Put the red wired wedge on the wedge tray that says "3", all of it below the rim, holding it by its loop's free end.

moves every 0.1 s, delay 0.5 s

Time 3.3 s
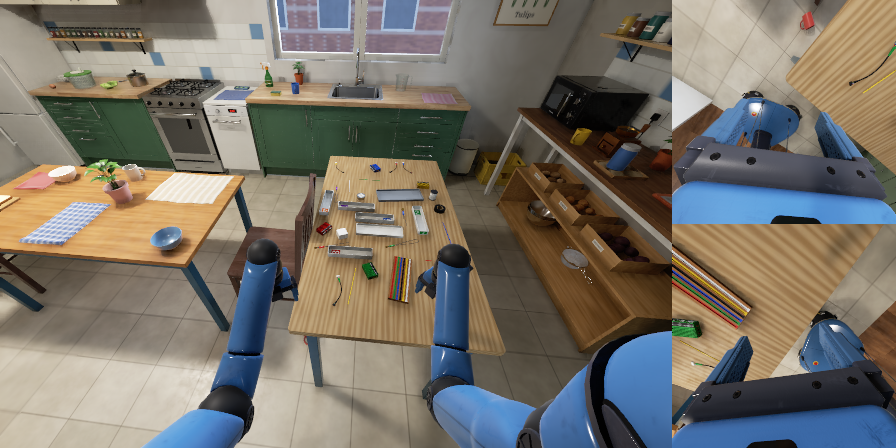C543 R576690365501600505557503418094e557654287 L456680358501600502592499539094e448647282

hold
B501499502
B505497509
L500500500 B511494518
B516492526
B521490533
B525488539
B528486545
B530484550
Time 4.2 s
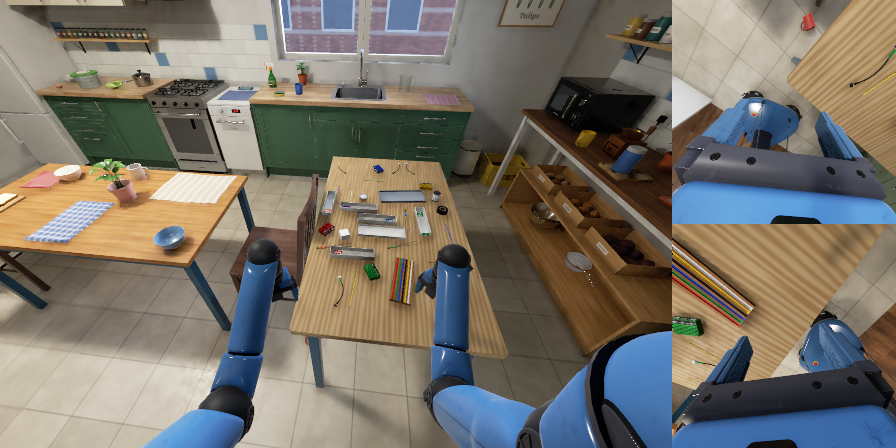C543 R576690365501600505557504418094e557654289 L456680359501600502592499539094e448648284

B532484553
B534484555
B534484555
B533484553
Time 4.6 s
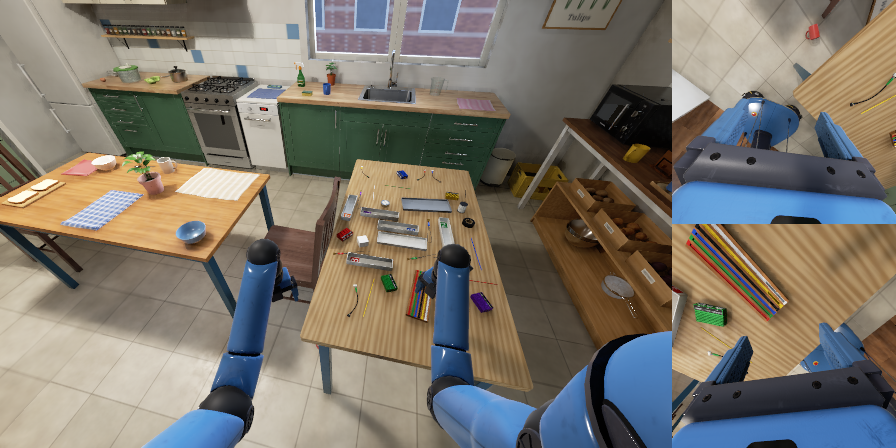C543 R576691365501600505557503418094e557654287 L456680358501600502592499539094e448647282

B531484551
B529485547
B526487542
B521490535
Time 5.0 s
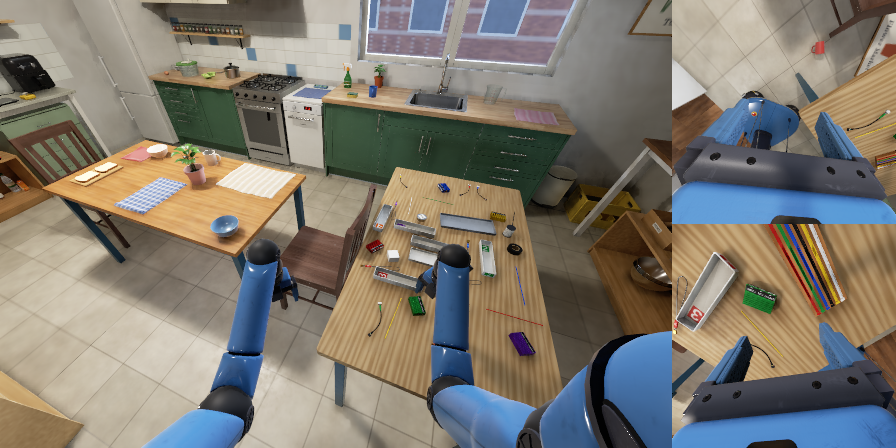C543 R576691365501600505557503418094e557654288 L456680358501600502592499539094e448648282

B516492528
B512494520
B507496511
hold
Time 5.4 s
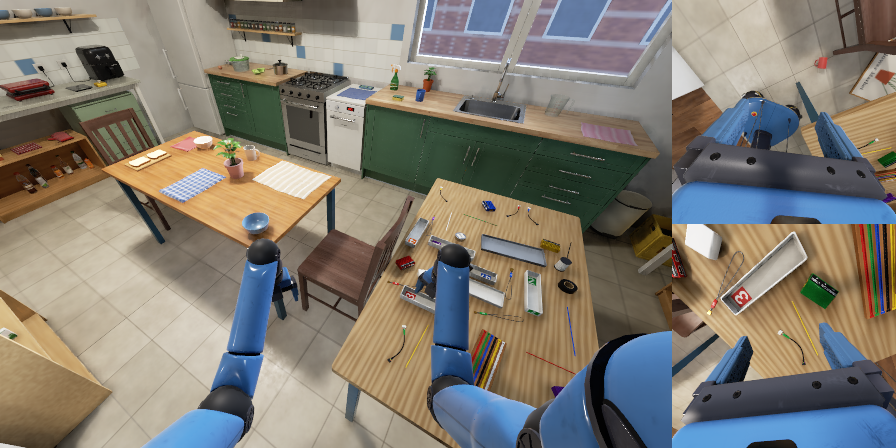C543 R576691364501600504557503418094e557654284 L456681358501600501592499539094e448647281

hold
hold
hold
hold
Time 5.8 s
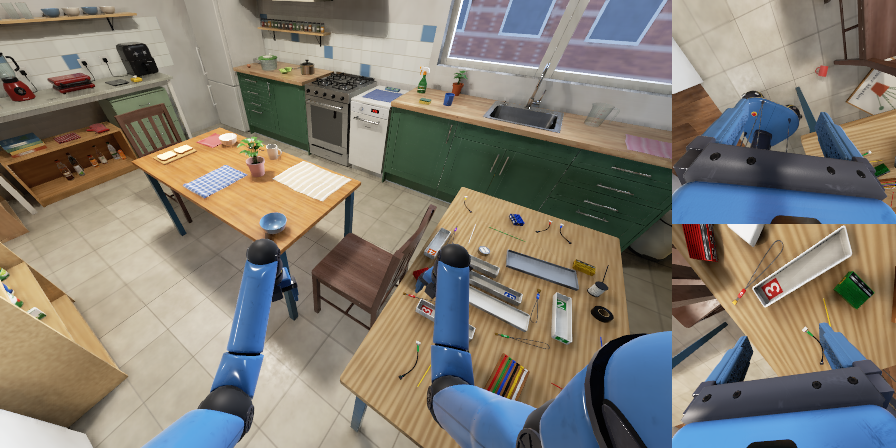C543 R576691364501600504557503418094e557654287 L456681358501600501592499539094e448647281

hold
hold
hold
hold
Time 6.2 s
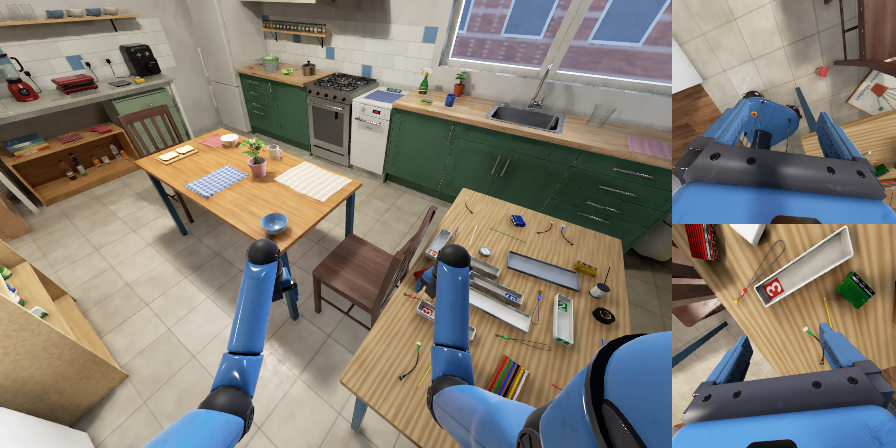C543 R576690365501600505557503418094e557654288 L456680358501600502592499539094e448648283

R500501499 L500501499
R500507500e500507500 L500507500e500507500
R500515500e500516500 L500515500e500516500
R500521500e500521500 L500521500e500521500
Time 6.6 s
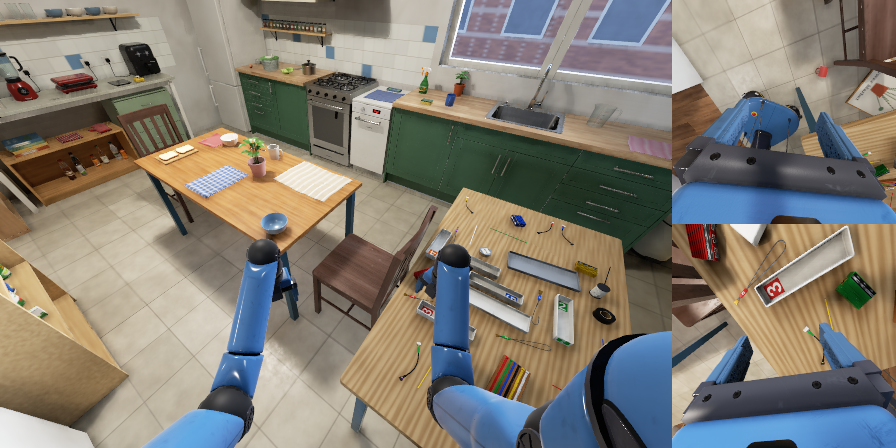C543 R576691365501600505557503418094e557654287 L456680358501600502592499539094e448647282

R500522500e500521500 L500522500e500521500
R500520500e500520500 L500520500e500520500
R500514500e500517501 L500514500e500517501
hold
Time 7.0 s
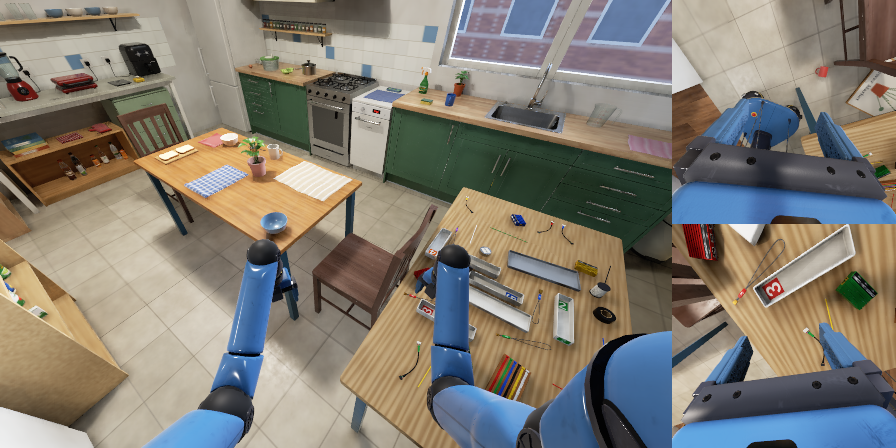C543 R576691365501600505557503418094e557653288 L456681358501600502592499539094e448647282

hold
hold
hold
hold
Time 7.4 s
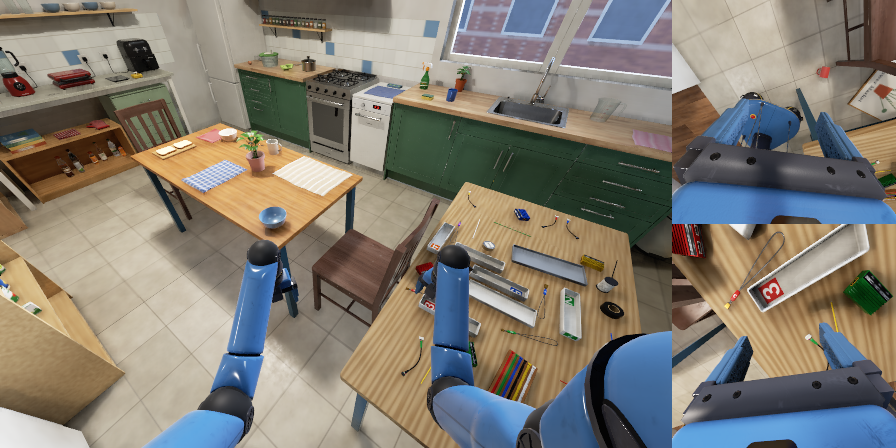C543 R576691365501600504557503418094e557653287 L456681358501600501592499539094e448647282

R501500501502502500460
R503501502505504499460
R506502503509507498460
R509503504511511498500
R511504506512513499460
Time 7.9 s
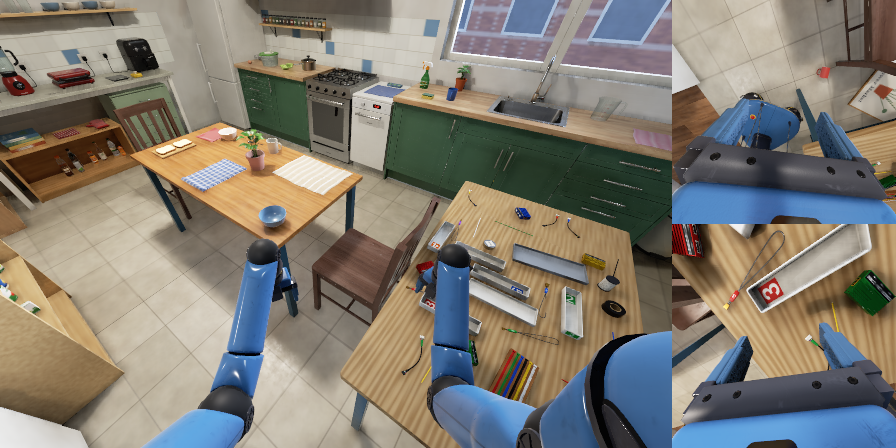C543 R576691365501600505557503418094e557654288 L456680358501600502592499539094e448647282

R511505507511514500460
R512505508510515501500
R514505508509516502500
R514505509506517503500
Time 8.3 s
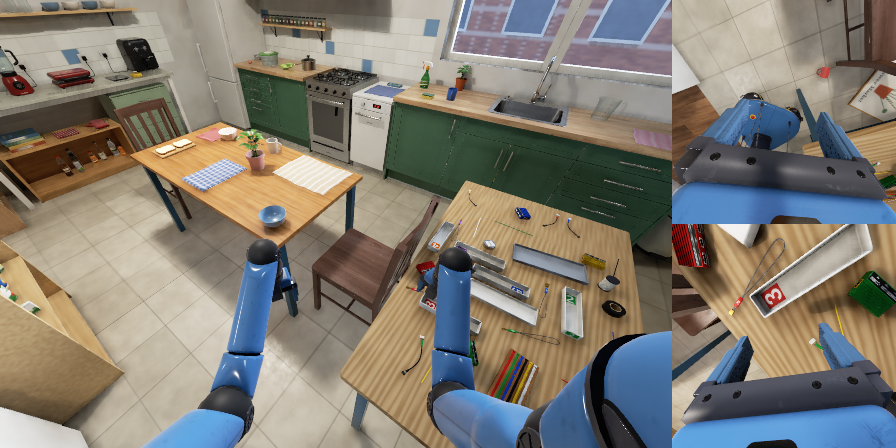C543 R578691366504599514550511414079e556656282 L456680358501600502592499539094e448647282

R514506509504518503500
R515506509502518504500
R516507509501517505500
R517508510498516506500
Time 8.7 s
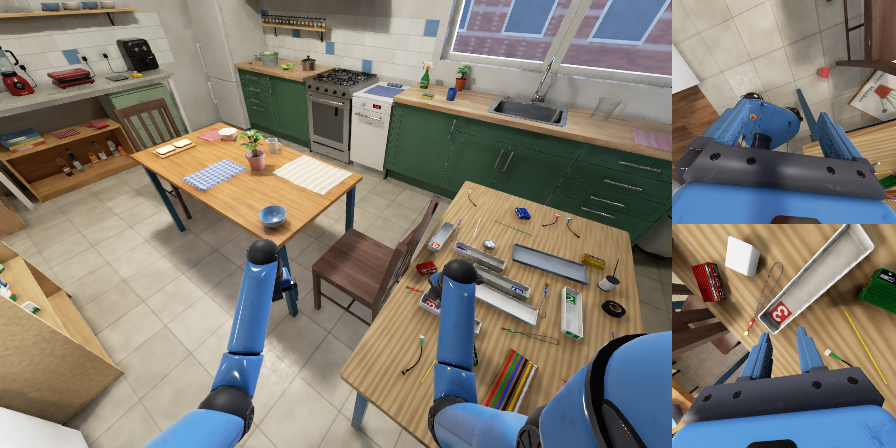C543 R583694369508595529529525408032e556657278 L456680358501600502592499539094e448647282

R517509511495516507500
R517510511491515507500
R517511510489513506500
R516512510488511506500
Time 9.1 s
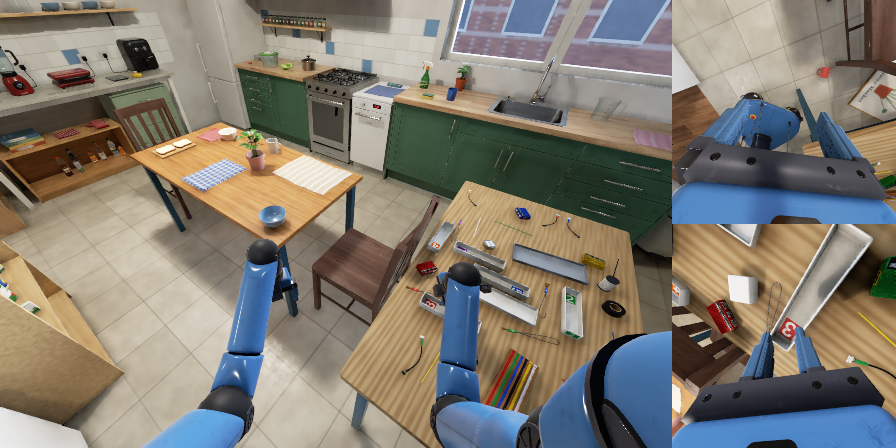C543 R590696373511594531501531405032e558656282 L456680358501600502592499539094e448647282

R514511509487509506500
R510507506490505504500
R506504503494503502500
R502502500497502501500
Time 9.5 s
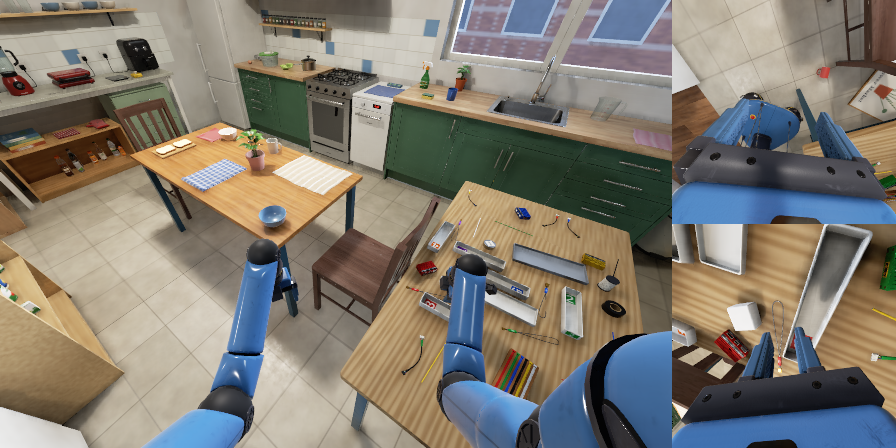C543 R598701378507598519476520405032e565650295 L456680358501600502592499539094e448647282

hold
R500499500
hold
hold
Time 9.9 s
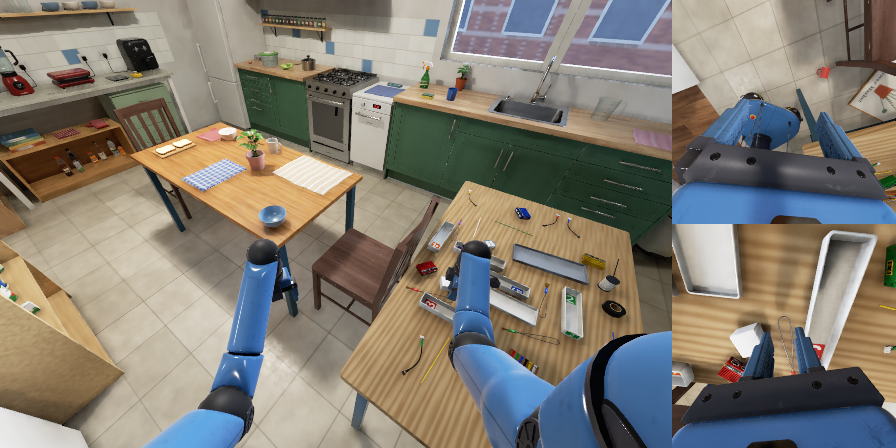C543 R603706381500600502464502407032e572640307 L456680358501600502592499539094e448647282

hold
R500503499
R500507499
R501513499499499500500
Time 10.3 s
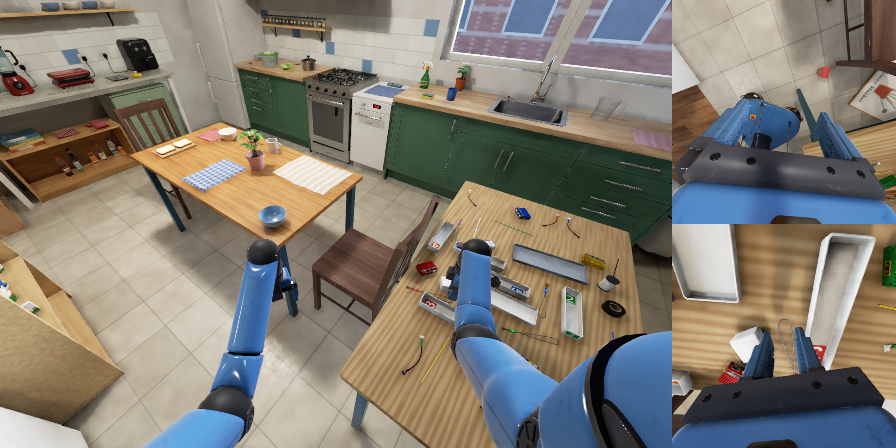C543 R604706382500600501463500407032e572640309 L456680358501600502592499539094e448647282

R501517499
R500516499
R500512499
R500508500
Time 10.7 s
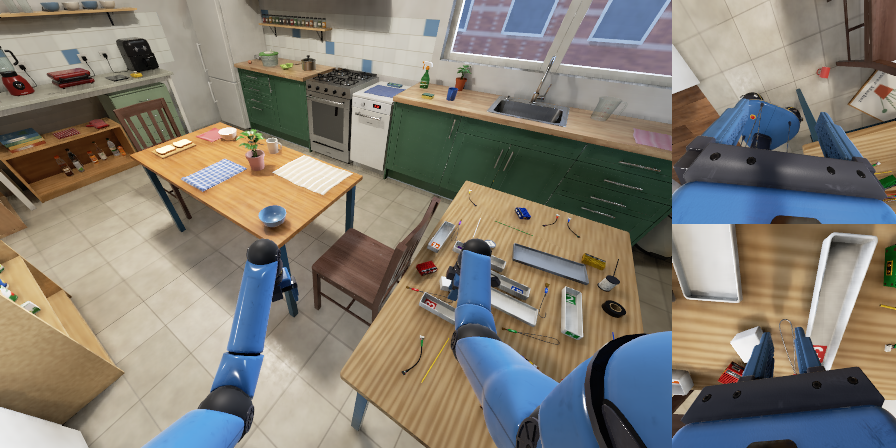C543 R604707382500600500463500407032e572640308 L456680358501600502592499539094e448647282

R500505500
R500503500
R500504499
hold
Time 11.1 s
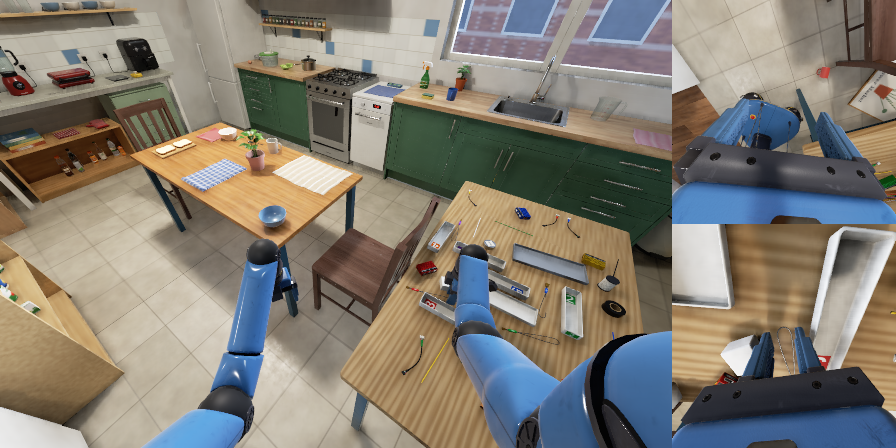C543 R604714381500600499464499407032e573639310 L456680358501600502592499539094e448647282

hold
hold
R500504499500500500475
hold
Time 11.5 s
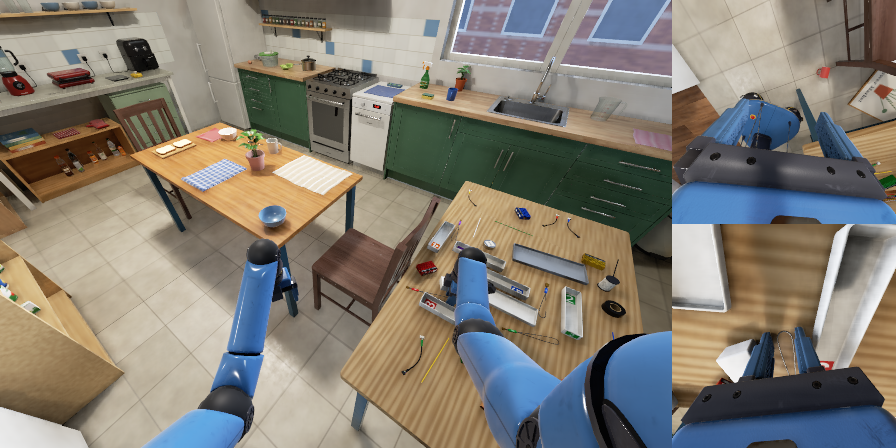C543 R604716382500600500464500407031e573638311 L456680358501600502592499539094e448647282

hold
hold
hold
hold
